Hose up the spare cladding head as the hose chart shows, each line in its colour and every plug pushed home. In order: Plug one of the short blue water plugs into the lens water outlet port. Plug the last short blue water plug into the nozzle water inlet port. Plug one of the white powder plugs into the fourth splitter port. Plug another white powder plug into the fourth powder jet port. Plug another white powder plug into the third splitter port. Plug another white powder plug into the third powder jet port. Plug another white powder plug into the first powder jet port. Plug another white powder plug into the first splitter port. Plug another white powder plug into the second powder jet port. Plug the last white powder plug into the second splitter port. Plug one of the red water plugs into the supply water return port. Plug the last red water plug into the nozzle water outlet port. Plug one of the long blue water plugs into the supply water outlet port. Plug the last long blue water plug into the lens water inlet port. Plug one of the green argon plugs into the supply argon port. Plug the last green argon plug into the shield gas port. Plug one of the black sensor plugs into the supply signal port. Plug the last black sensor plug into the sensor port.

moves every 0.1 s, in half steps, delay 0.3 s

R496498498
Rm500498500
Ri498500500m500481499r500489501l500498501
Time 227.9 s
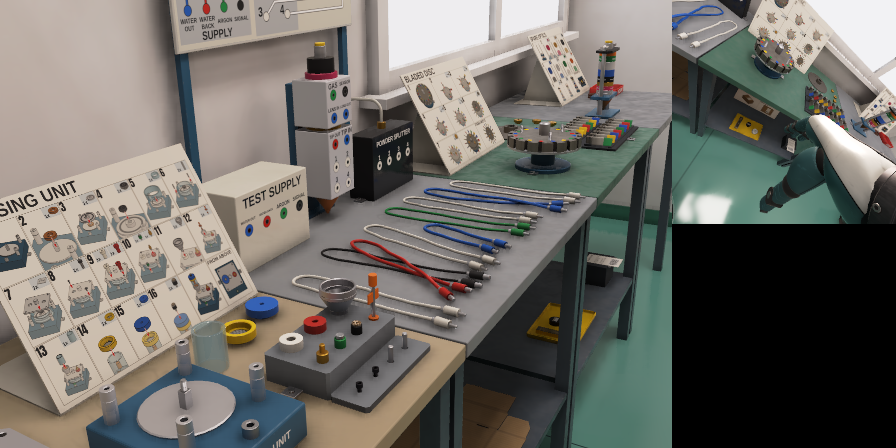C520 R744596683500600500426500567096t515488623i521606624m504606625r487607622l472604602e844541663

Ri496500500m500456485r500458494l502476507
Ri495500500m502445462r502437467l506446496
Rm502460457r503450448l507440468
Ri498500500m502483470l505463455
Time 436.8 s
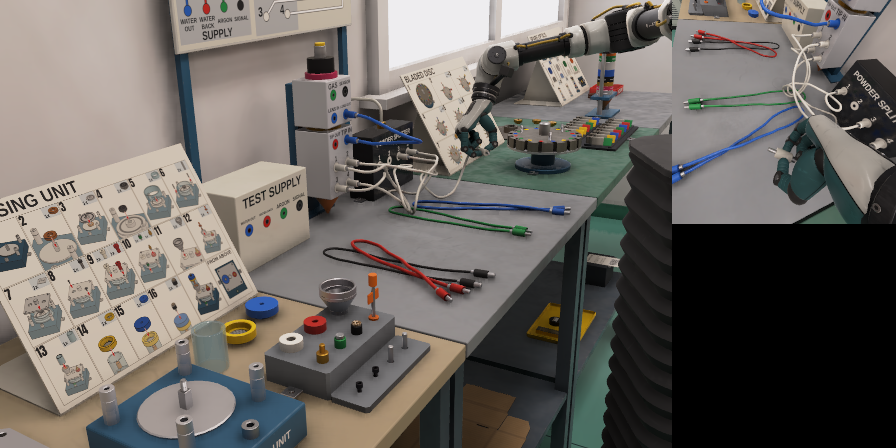C520 R584610667531591473408523469001t518535605i518558607m506545563r490543556l478541551e665539670

B514519523
B521530535
R491496487 B523534539
B520529534
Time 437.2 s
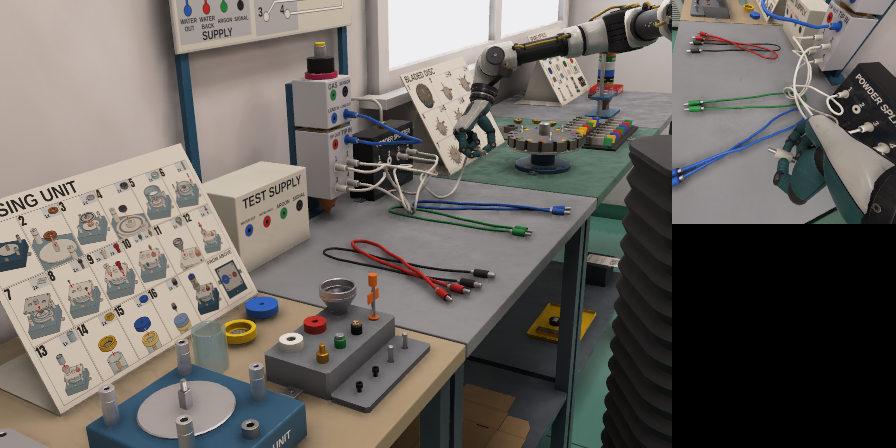C520 R581610665531591473408522467001t518535605i518558607m506545563r490543556l478541551e663539669

B512517521
hold
hold
hold
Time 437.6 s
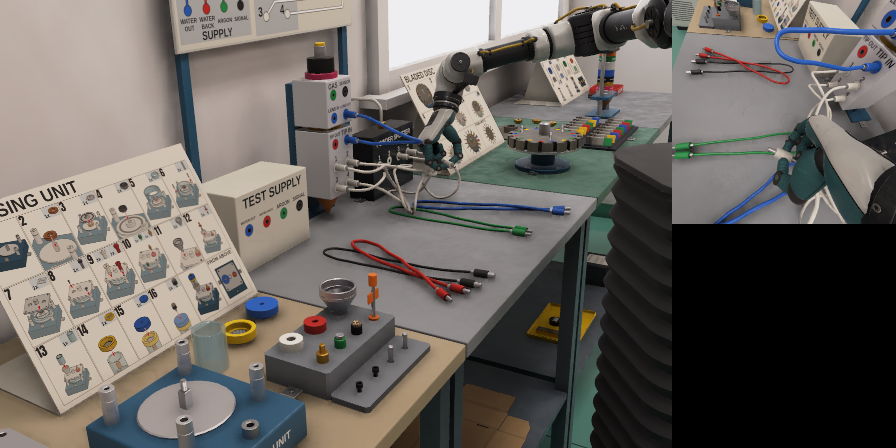C520 R557610639535591478413524458001t518535605i518558607m506545563r490543556l478541551e641538655

hold
hold
hold
hold
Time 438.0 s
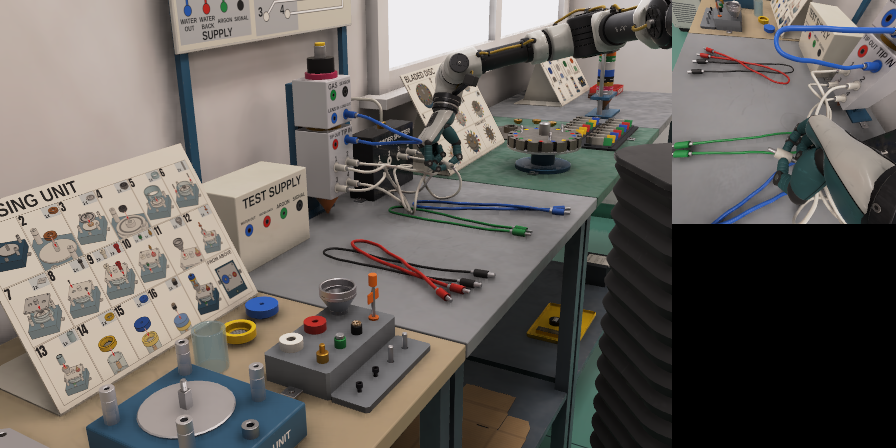C520 R559610642534591477412522457001t518535605i518558607m506545563r490543556l478541551e638538654

hold
hold
R503496498
hold
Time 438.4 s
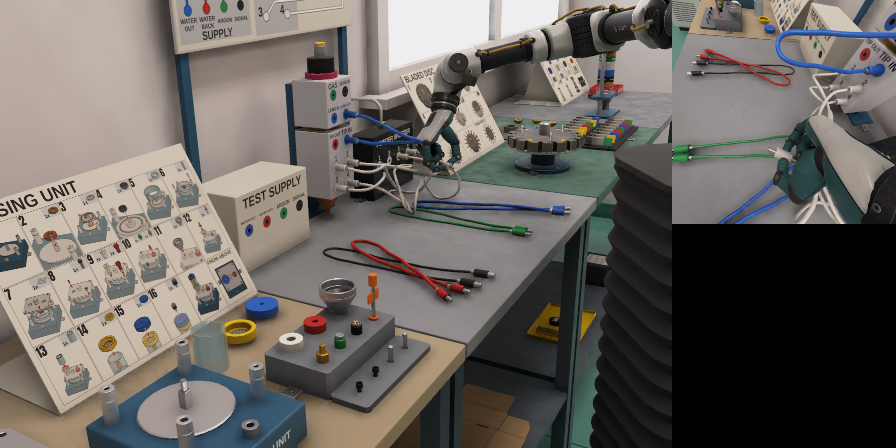C520 R558610640535591478413523457001t518535605i518558607m506545563r490543556l478541551e638538654

hold
Ri505478484
hold
hold
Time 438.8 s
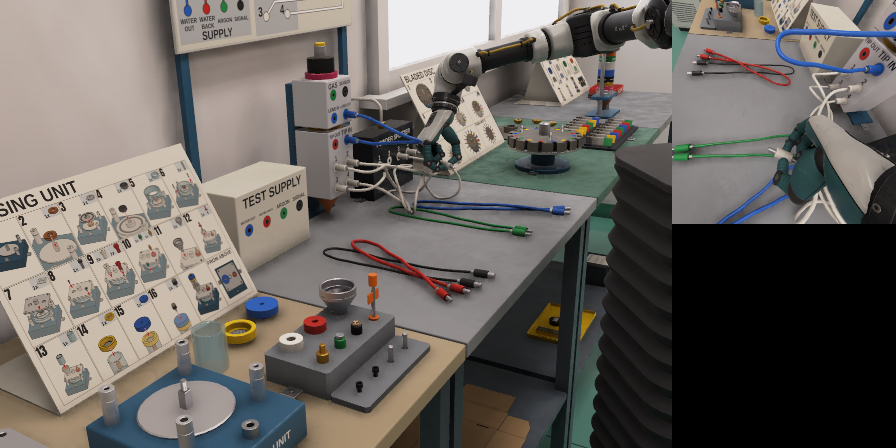C520 R558610640535591478413523457001t518535605i518558607m506545563r490543556l478541551e638538654

R495494511504514495500
R486492526506530491500
R482490538509544489500
R478486546511554488500
R475482546512558489500
